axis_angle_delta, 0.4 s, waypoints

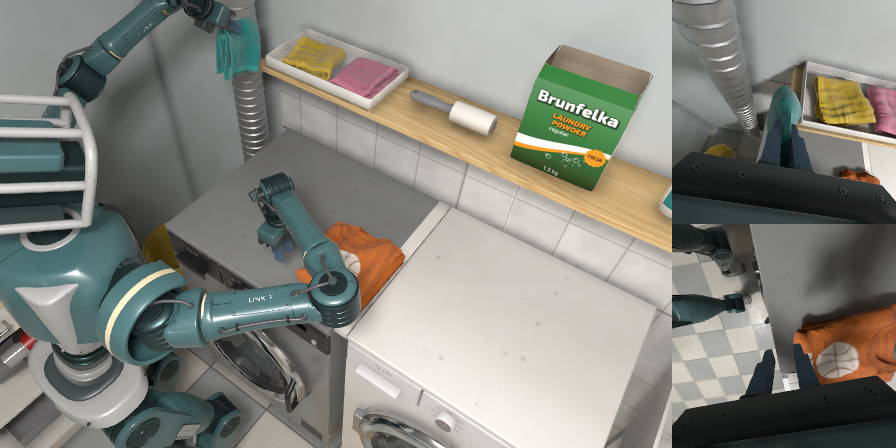R 401 -192 1015, 0 -1 -100, 99 10 0, 26. L 684 199 1336, 70 1 -72, 2 -100 0, 10. Base. Camera -147 -763 1998, 53 40 -75, 61 -79 1

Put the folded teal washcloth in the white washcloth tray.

left position: 2.6 0.1 0.8; rotation: 0.32 -0.92 -0.24 0.5; gripper: 0.7
base: 0.0 0.0 0.0
